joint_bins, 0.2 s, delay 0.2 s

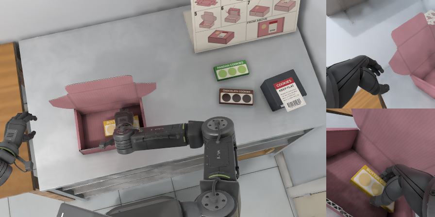R joints 47 24 -92 98 9 -75 92, 456 -25 44, 0 0 -100, 100 -5 0, 52, tips 12 8 105, 17 72 105, 3 73 106, -11 73 102, -23 69 92. L joints 0 71 -26 124 23 -23 54, 473 242 214, 35 -31 -89, -88 23 -42, 32, tips 12 -17 105, 18 -61 105, 3 -62 105, -10 -62 102, -23 -64 92. Torso joints 843. Base. Camera 83 -89 1402, 28 -7 -96, -23 -97 0

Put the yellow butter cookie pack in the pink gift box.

128 128 128 128 128 128 128 119 128 128 128 128 128 128 128 128 128 128 128 128 128 128 128 128 128 128 128 128 128 128 102 128 128 128 128 128 128 128 128 128 128 128 128 128 128 128 128 128 128 128
